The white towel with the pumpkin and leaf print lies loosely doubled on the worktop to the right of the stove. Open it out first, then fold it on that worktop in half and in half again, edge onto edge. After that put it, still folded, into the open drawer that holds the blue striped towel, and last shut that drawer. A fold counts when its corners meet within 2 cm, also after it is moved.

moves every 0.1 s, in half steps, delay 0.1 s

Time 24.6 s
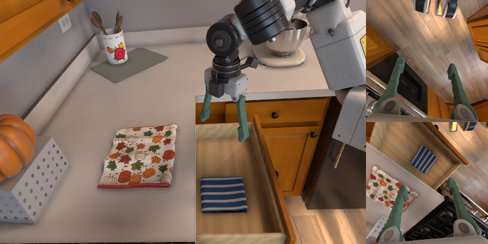C537 R513615395495600501575504434104e579539435 L611666301500600500568500427124e658567249

R398506549504472518460
R396506550504470520460
R406508547506470519460
R417510543508470518460
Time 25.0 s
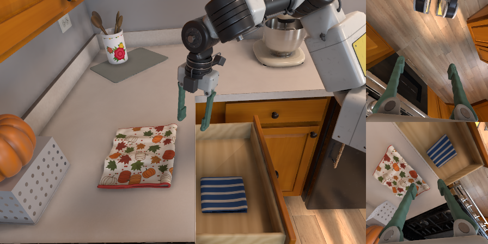C537 R492616406483598501586516452046e574542435 L611666302500600500568500427124e658567249

R434514538512468517460e485516519
R450518533514466517468e484520528
R455518531516468518500e488520529
R455518531516468516500e489522531
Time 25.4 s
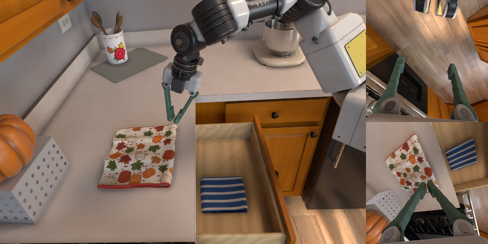C537 R480620414471596505592530476000e571546440 L611666302500600500568500427124e658567249

R457518529516468516500e488524533
R455518529516468516500e491522532 L500500500
R457518530518468515500
R458518532518468515500e494524533
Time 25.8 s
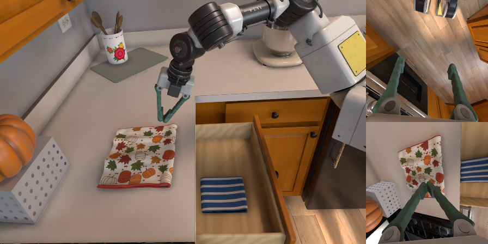C537 R471623420461592508592539499000e569549445 L611666302500600500568500427124e658567249

R457516529516468516500e490534541
R455518531515468514500e493532538
R457518529516468512500
R458518526518468509500
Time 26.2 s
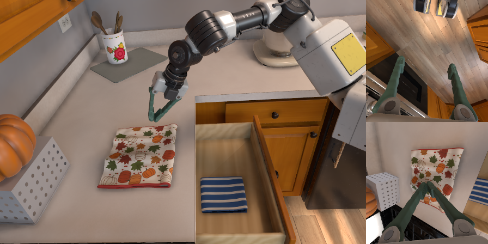C537 R461628427449586507583547529000e567556453 L611666302500600500568500427124e658567249

R461516523520468504500
R462516520521470500500
R462516519521470500500
R461516517521468500500
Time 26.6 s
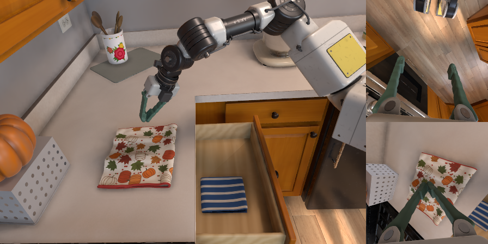C537 R453631432447584508573541555000e564558451 L611666302500600500568500427124e658567249

R462514519522468497500
R462514519522468497500
R461514517523468499500
R462516519521470500500
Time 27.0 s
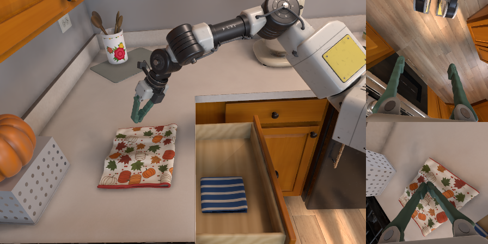C537 R444634436447584509558528577000e559559445 L611666301500600500568500427124e658567249

R462514519520470498500
R462516519522468497500
R465516515522468497500
R471516514520468498500
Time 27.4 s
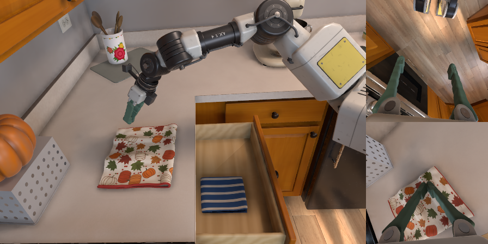C537 R437638440447585510538513591000e553562439 L611666301500600500568500427124e658567249

R476514510521468500500
R483516507520468498500
R485518507520468498500
R485518505520468498500
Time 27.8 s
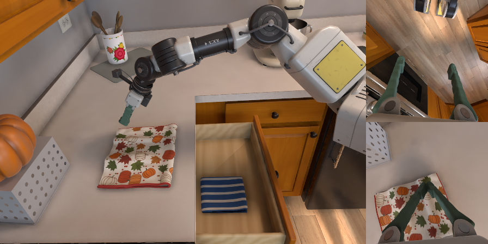C537 R433641441447584510518500598000e551563437 L611666302500600500568500427124e658567249

R485516505520468498500
R485516505520468498500
R485516507520470498500
R485516505522470497500
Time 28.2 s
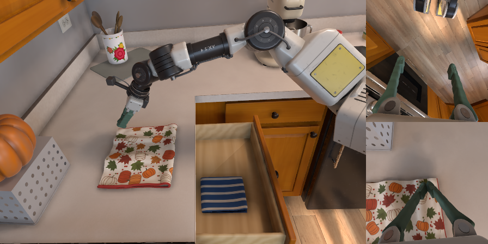C537 R429645443447584511491482598000e547565433 L611666302500600500568500427124e658567249

R487516504522468497500
R487518504520468496500
R489514504516474497500
R491510505512482498500
